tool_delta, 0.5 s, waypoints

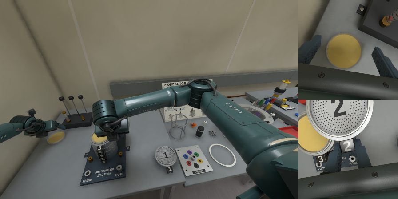R -137 394 311, -8 92 38, 98 1 18, 25. L -561 512 431, -20 83 51, 92 -1 39, 100. Base. Camera 571, 0 56 83, 100 0 0

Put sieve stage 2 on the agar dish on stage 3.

R474423503500501500490 L494499506 B500500500
